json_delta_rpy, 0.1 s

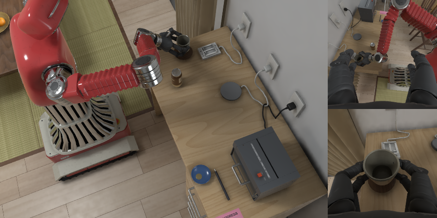R 658 -77 797, 81 -5 -58, -7 -100 -1, 51, tips 19 -35 147, 18 32 146, -18 33 146, -18 -36 146. L 462 19 1153, 3 -74 -67, -99 -9 5, 126, tips 18 74 147, 18 -74 147, -18 -74 147, -18 74 147. Camera 276 -1020 2160, 11 43 -90, 93 -36 -6

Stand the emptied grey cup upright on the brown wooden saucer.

{"right": {"position": {"x": 0.6, "y": 0.8, "z": -4.3}, "rotation": {"roll": -0.2, "pitch": 0.7, "yaw": 0.0}, "grip": 0.29}}
